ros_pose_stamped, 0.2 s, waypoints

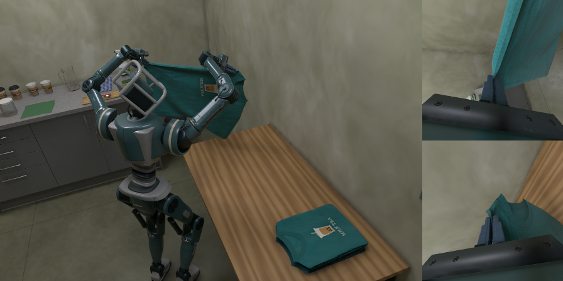R 577 -297 1373, 67 -47 -57, -65 0 -76, 4. L 571 302 1376, 77 0 -64, -64 -1 -77, 3. Base. Camera -1044 -986 2095, 73 40 -56, 42 -90 -10
right_pose: {position: {x: 0.5768, y: -0.2972, z: 1.3733}, orientation: {x: -0.552, y: 0.694, z: -0.443, w: 0.128}}
right_gripper: {position: 0.0040}
left_pose: {position: {x: 0.5707, y: 0.3023, z: 1.3761}, orientation: {x: -0.645, y: 0.636, z: -0.301, w: 0.299}}
left_gripper: {position: 0.0035}
base: {forward: 0.0000, left: 0.0000, turn_left: 0.000}

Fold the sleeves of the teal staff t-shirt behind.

right_pose: {position: {x: 0.5769, y: -0.2984, z: 1.3732}, orientation: {x: -0.551, y: 0.695, z: -0.444, w: 0.128}}
right_gripper: {position: 0.0026}
left_pose: {position: {x: 0.5707, y: 0.3017, z: 1.3764}, orientation: {x: -0.644, y: 0.636, z: -0.300, w: 0.301}}
left_gripper: {position: 0.0005}
base: {forward: 0.0107, left: 0.0127, turn_left: -0.100}
